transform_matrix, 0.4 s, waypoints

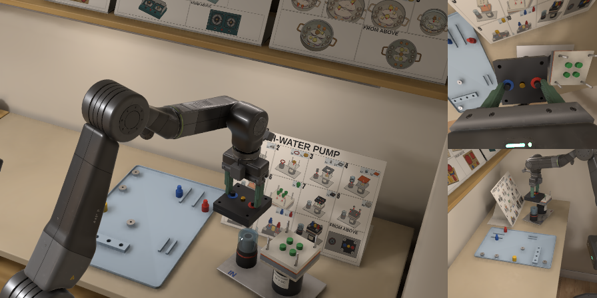R 526 -332 236, 0 0 -100, -38 -93 0, 77. Base. Camera -711 -540 1219, 81 17 -56, 23 -97 4
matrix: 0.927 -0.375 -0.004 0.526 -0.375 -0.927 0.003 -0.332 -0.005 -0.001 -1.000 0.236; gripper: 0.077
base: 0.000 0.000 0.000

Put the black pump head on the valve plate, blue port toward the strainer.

matrix: 0.900 -0.435 -0.004 0.468 -0.435 -0.900 -0.004 -0.472 -0.002 0.006 -1.000 0.242; gripper: 0.067
